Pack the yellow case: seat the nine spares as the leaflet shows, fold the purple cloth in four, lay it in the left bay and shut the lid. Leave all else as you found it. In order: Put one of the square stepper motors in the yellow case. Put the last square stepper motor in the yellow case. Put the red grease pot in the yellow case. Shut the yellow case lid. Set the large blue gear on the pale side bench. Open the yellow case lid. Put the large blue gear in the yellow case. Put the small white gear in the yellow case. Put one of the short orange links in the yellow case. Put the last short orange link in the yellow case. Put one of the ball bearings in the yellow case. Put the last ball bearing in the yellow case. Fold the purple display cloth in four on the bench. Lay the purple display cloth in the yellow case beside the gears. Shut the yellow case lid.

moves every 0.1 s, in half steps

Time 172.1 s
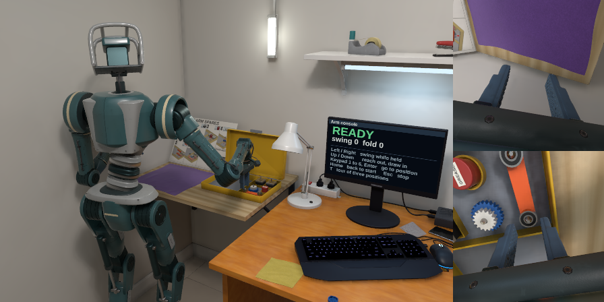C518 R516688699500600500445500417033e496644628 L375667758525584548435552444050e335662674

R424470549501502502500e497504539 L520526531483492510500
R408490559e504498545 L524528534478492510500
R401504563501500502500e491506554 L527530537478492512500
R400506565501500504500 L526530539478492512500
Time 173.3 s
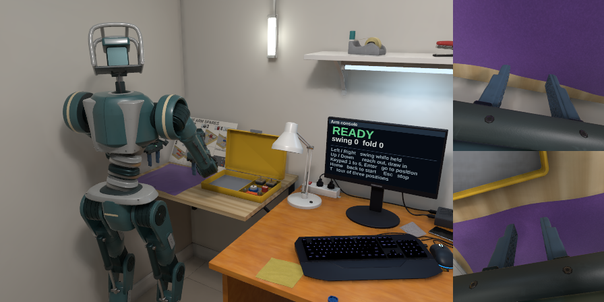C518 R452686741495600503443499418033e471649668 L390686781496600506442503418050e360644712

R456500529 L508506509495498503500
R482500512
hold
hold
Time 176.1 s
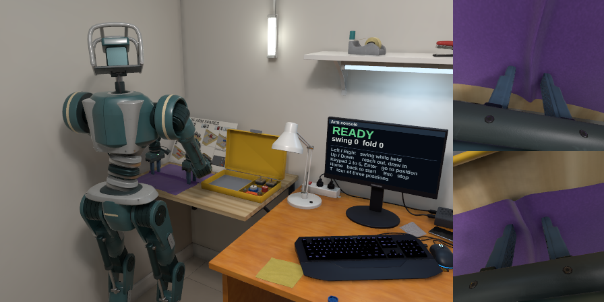C518 R447701743494600504442500419033e466651668 L391700784496600505442502419036e361642714

L498512499499500502495
R502516499500500500495
L500512500500500500495
R504516499501500498495
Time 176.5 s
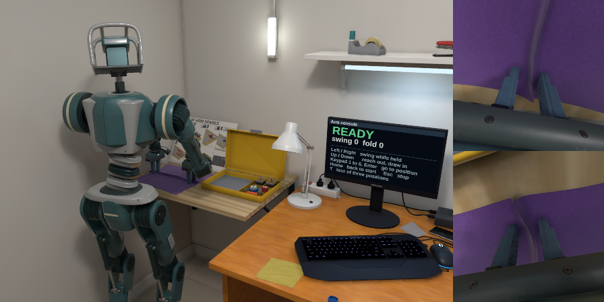C518 R446701744494600504442500419024e466651668 L391700784495600506441502419027e361642714

L499512498500500500495
R502516499500502500495
L500512500499500502495
R502516499500500500495
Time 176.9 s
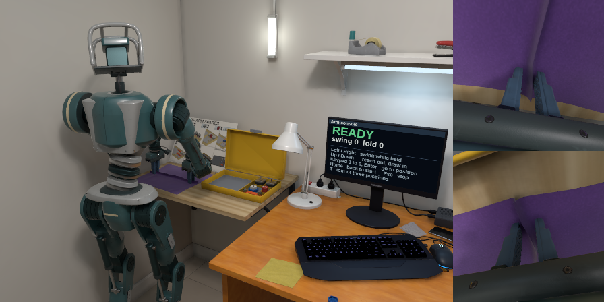C518 R446701743494600504441500419016e466651668 L391700784495600506441502419017e361642714

L500512500500500500495
R504516499499500498495
L498512499498500499496
R502516499500500500497
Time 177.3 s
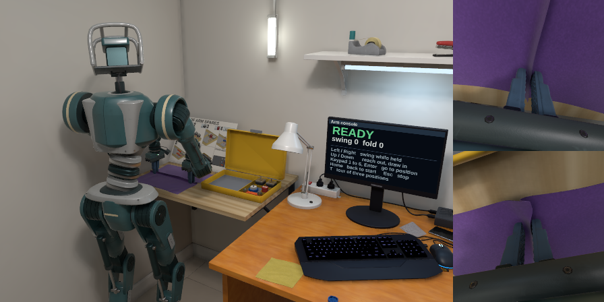C518 R446701744494600504442500419010e466651668 L391700784496600505441502419010e360642714

L500512500500500500497
R502516499500500500497
L499512498499500502497
R503516497498500499497
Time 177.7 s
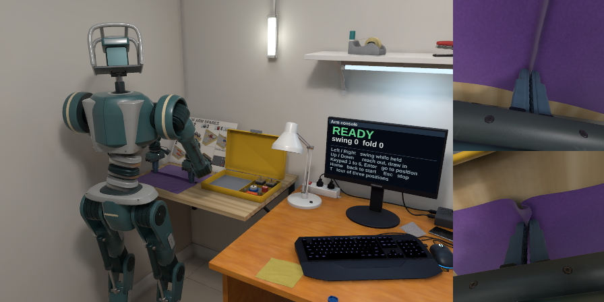C518 R446701744494600505442501419003e466651668 L391700784495600506441502419002e360642714

hold
R503514497
R503508497 L498506499
R503500497 L498500499500500500504
R503498497498502499504 L498498499
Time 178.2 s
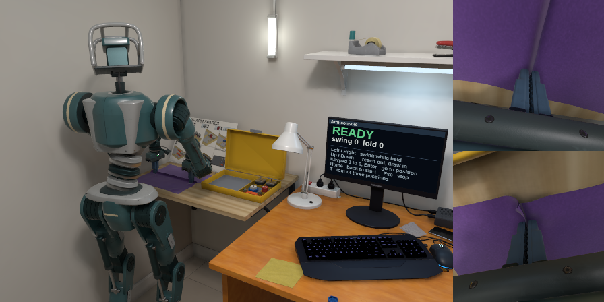C518 R447701744494600504442500419002e466651668 L391700784496600506441502419002e360642713

R502496499 L498496499
R500492500500500500500 L498494499
R500490500 L500492500
R502488501e496502499 L499488502
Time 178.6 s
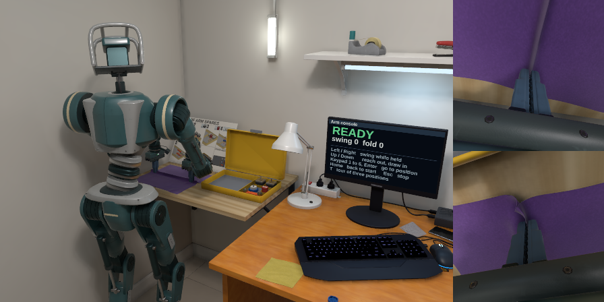C518 R447699743494600504442500419002e467651668 L391698783496600506441502419002e360642713

R502486501 L499484502
R501492498 L498488499
hold
R500500500
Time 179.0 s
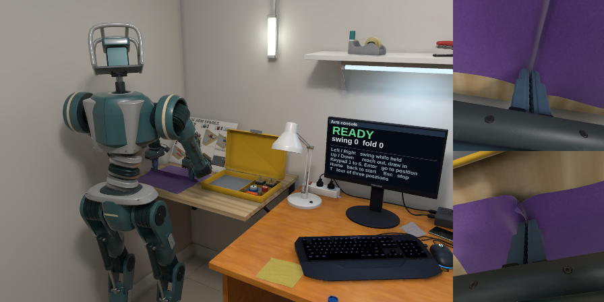C518 R447697743494600504441500419002e466651668 L391696783495600506441502419002e360643713

R500500500 L499502502
hold
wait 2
R504474499505500495500 L504474501505498497500
R510446501511498491500 L508446500510498493500
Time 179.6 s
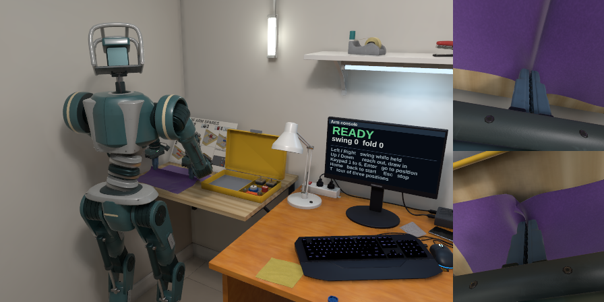C518 R447693744496600507442504419002e467651668 L392692784497600508442505419002e360643712

R513426499515496490500 L510426501513498491500
R516418502516498488500 L514420502513496491500
R526418512515500490500 L522418510515496492500
R534422520513500491500 L531422517513498491500
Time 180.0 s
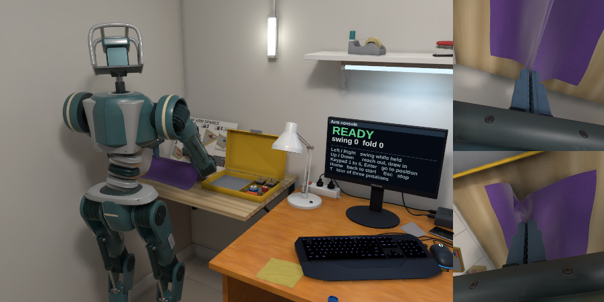C518 R452675745504598519443518420002e471649668 L396674785504598519444518419002e361644710

R540426526511500491500 L537424523511500491500e514476523
R542432529509500492500 L539430524510502493500
R538444521510500493500 L531444515512502493500
R525464507513500491500 L518468501512502493500
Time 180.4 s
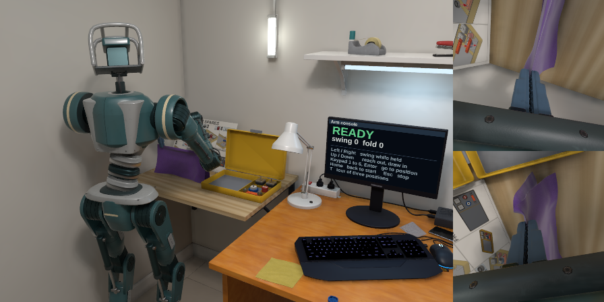C518 R460662750510596527445528421002e476644673 L403661788510596527445528422002e365640714

R499504481510500493500 L496508478510500493500
R476542460508502494500 L474544459508500494500
R466560451508502494500 L464560452507500496500
R465562448507500496500 L464562450507500496500
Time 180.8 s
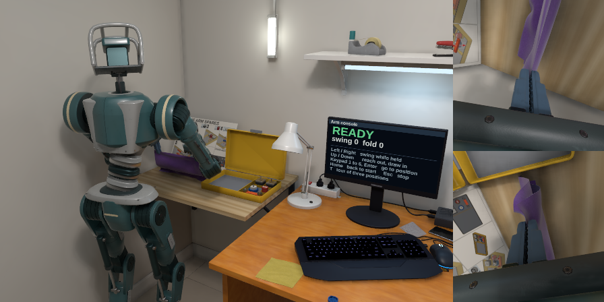C518 R455670742515593534446536424002e477649663 L398669780515593533446536424002e360649703

R467560449507500496500 L464562450507500496500
R465560448507500496500 L464560450507500496500e445542430
R465560448505500495500 L464560452507500496500e439534431
R467560449505502495500 L464560452507500496500e446528426
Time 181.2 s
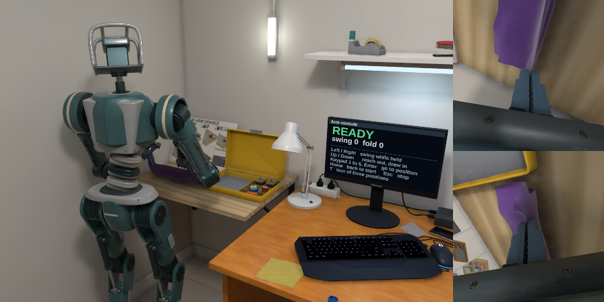C518 R448683731518591539447542426002e475655649 L391683768518590538447542426002e349658687

R467558449507502496500 L466560451507500496500e453522424
R468556451507500496500 L466556453507500496500
R471546456 L468544458505500497500
R476534462501500498500 L473534465
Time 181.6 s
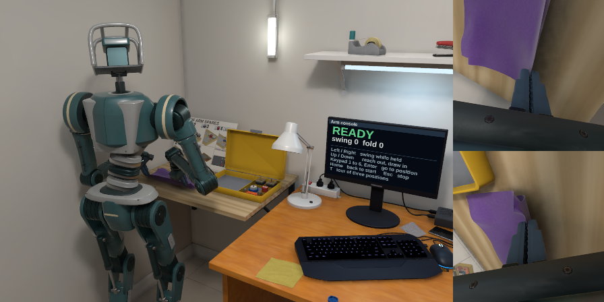C518 R441694720520588542448546428002e473657637 L384693758521588542448547428002e339662672

R480526467501502498500 L477526471
R483522472 L480522474
R490512483 L488512484
hold
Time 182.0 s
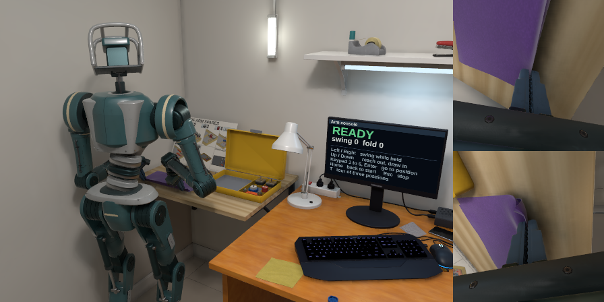C518 R438698716521588543448547429002e471658632 L381697754521588542448547428002e336662665

hold
hold
R502500501500500500520 L499500502502500501520
hold
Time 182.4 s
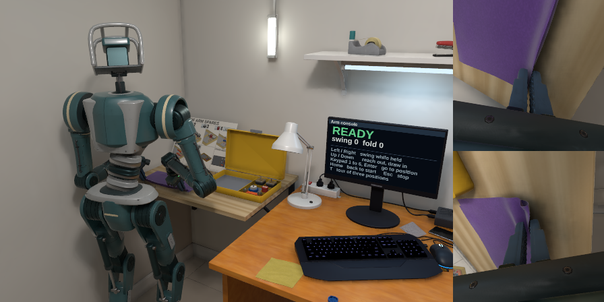C518 R438698716521588543448547429012e471658632 L381697754521588543448547429010e335662665

hold
hold
hold
hold
R497488495 L501496498
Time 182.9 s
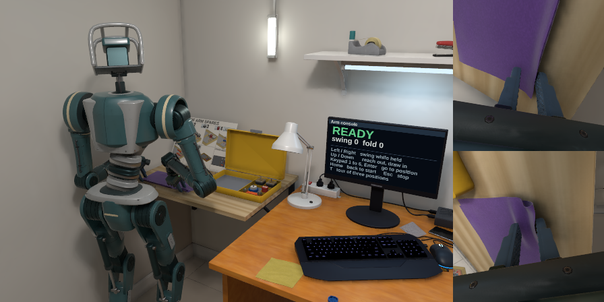C518 R438698716521588543448547429022e471658632 L381697754521588543448547429022e335662665

R492464483 L498488493
R484452489499514504500 L495480488
R478454512496538513500 L492472485
R474466538496558520500 L491466487
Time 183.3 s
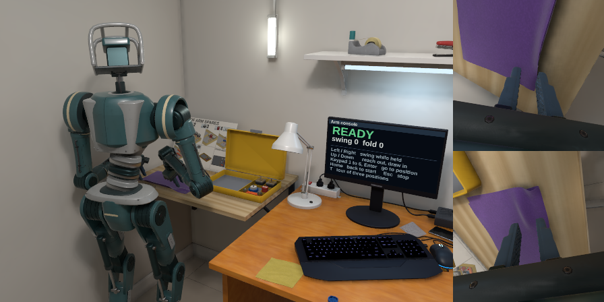C518 R435689715522589539437543436022e465660635 L380693752521588543448547429022e335662663

R474480555495568524500 L491462489500502500500
R474488561495570526500e414500577 L491456493504506501500
R474490563495572526500e440488587 L492452500508510502500
R473492565495572526500e460478590 L492448506508512500500
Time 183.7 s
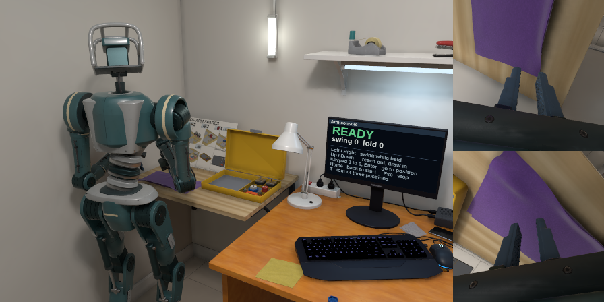C518 R429686728521595523406526478022e447660651 L378683750522587545445549433022e333662663

R471492565495572526500e477470589 L493446510510514501500
R472490563495572526500e490466587 L493448510512514501500
R474490563497572526500e488462578 L493454510510514501500
R475490559497566524500e482464563 L495462509508510500500
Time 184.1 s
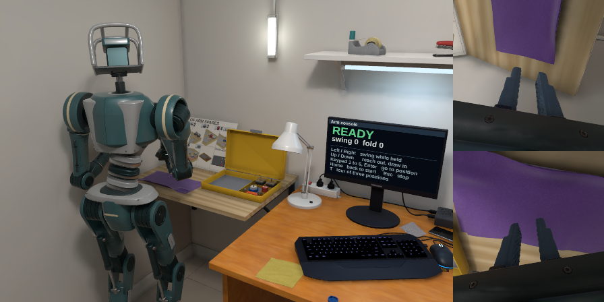C518 R422684742511599510405508531022e443653670 L376672752527583549438553443022e329662668

R478490550496554520500e474470547 L496472507506508500500
R484494533499536512500 L497482503
hold
hold
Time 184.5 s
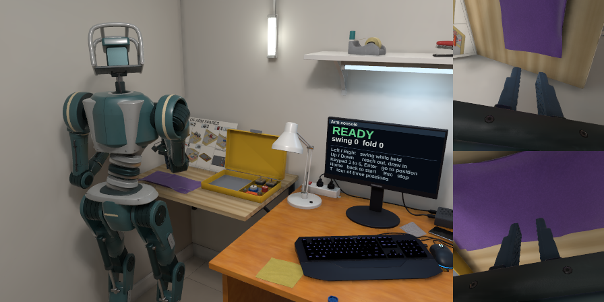C518 R419683749504600505417500556022e439648677 L375668753528582550436555447022e328662670

R501500498502500501500
R500500500
R500510500500500500540
R500526500500500500540
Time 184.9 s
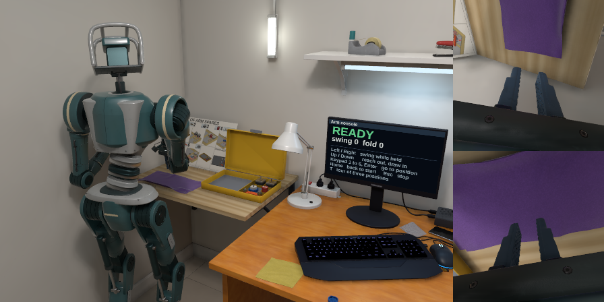C518 R419683749504600506417500556027e439649677 L376668753528582550436555447022e328662670

R498540499500502500540
R499548498500502500539
R499550498e507506491
R499548498500502500500e518504497
